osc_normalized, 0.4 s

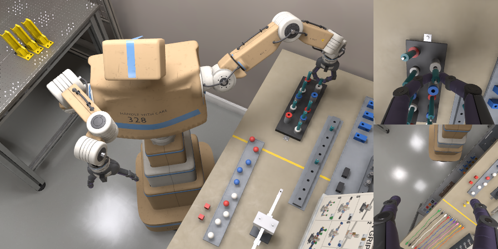R 387 -131 1257, 0 0 -100, 0 100 0, 126, tips 0 -74 146, 0 74 147. L -74 750 966, 0 1 -100, 49 87 1, 8, tips 0 13 145, 0 -12 146. Base. Camera 851 146 2365, -50 -1 -87, 12 99 -8

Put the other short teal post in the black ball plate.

[0.000, 0.000, 0.000, 0.000, 0.000, 0.000, -1.00, 0.000, 0.000, 0.000, 0.000, 0.000, 0.000, -0.001, 0.001, -0.024, 0.000, 0.000, 0.000, 1.00, 0.000, 0.000, 0.000, 0.000, 0.000, 0.000, 0.000, 0.000, 0.000]
